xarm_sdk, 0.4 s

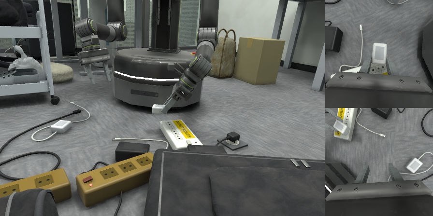R 441 -127 193, 14 33 -93, 75 -65 -12, 54. L 431 144 109, 9 -57 -82, -99 -15 0, 39. Camera 1262 321 433, -91 -21 -36, -24 97 5
right.set_servo_cartesian([440.8, -126.8, 192.9, -172.9, -19.8, 46.3])
right.set_gripper_position(421)
left.set_servo_cartesian([431.2, 143.5, 109.2, 179.8, -35.0, -81.1])
left.set_gripper_position(301)

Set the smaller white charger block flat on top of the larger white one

right.set_servo_cartesian([452.1, -114.1, 183.7, -174.6, -27.0, 62.2])
left.set_servo_cartesian([456.7, 64.8, 108.3, 180.2, -35.0, -90.8])
left.set_gripper_position(213)
